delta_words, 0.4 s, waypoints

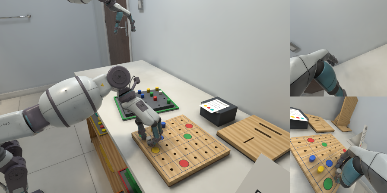R -2 467 544, 0 100 1, 77 1 -64, 18, tips 21 39 152, 33 79 154, 8 77 153. L -140 172 1278, 0 100 0, -77 0 -64, 119, tips 22 14 152, 30 -130 154, 6 -130 154. Camera 512, -1 47 88, 100 3 0

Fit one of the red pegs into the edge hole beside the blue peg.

R right 1 up 41 away 9 tipaway 0 open 2t501498501i500501500m501501501 L right 0
